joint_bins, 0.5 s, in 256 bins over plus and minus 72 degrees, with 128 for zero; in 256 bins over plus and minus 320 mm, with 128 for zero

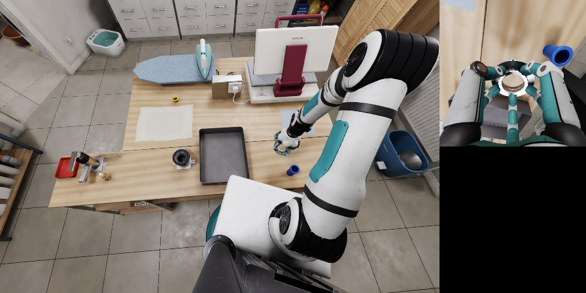R joints 0 43 122 -1 15 -164, 473 -2 148, 0 0 -100, -96 27 0, 50, tips 0 -33 147, 33 -11 146, 19 28 146, -19 26 146, -32 -10 146. Torso joints 885. Base. Head 17 65. Camera 1 204 1008, 40 12 -91, 29 -96 0

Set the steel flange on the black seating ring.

97 126 135 125 123 133 58 128 128 128 128 128 128 128 128 128 128 128 128 128 128 128 128 128 128 128 128 128
